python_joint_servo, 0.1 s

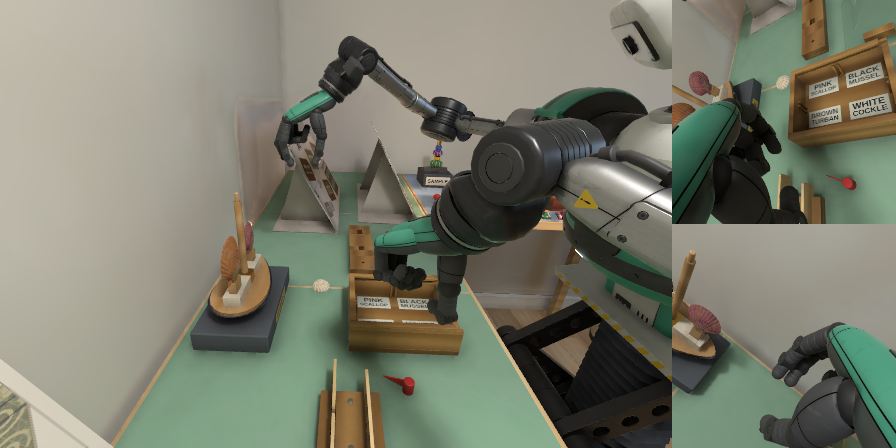R joints 100 54 -66 98 71 -83 36, 594 -223 258, 1 0 -100, 99 11 1, 35, tips 15 22 125, 23 71 126, 7 72 125, -10 40 66, -22 39 60. L joints 79 65 -58 128 94 -69 -5, 414 115 167, 0 0 -100, -42 91 0, 19, tips 16 -23 106, 17 -71 107, 6 -43 74, -10 -40 66, -21 -39 60. Torso joints 199. Camera 511 426 406, 2 -91 -41, -100 -3 3
right.servo_j([1.743, 0.940, -1.160, 1.714, 1.232, -1.443, 0.623])
right.gripper.move(0.035)
right.move_thumb(0.015, 0.022, 0.125)
right.move_index(0.023, 0.071, 0.126)
right.move_middle(0.007, 0.072, 0.125)
right.move_ring(-0.010, 0.040, 0.066)
right.move_little(-0.022, 0.039, 0.060)
left.servo_j([1.383, 1.141, -1.011, 2.236, 1.639, -1.197, -0.086])
left.gripper.move(0.019)
left.move_thumb(0.016, -0.023, 0.106)
left.move_index(0.017, -0.071, 0.107)
left.move_middle(0.006, -0.043, 0.074)
left.move_ring(-0.010, -0.040, 0.066)
left.move_little(-0.021, -0.039, 0.060)
torso.move(0.199)

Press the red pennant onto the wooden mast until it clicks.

right.servo_j([1.764, 1.030, -1.117, 1.760, 1.299, -1.491, 0.576])
right.move_index(0.023, 0.072, 0.126)
right.move_ring(-0.010, 0.040, 0.065)
right.move_little(-0.021, 0.039, 0.059)
left.servo_j([1.374, 1.121, -1.059, 2.194, 1.713, -1.181, -0.292])
left.gripper.move(0.020)
left.move_thumb(0.016, -0.022, 0.107)
left.move_ring(-0.010, -0.041, 0.067)
torso.move(0.197)
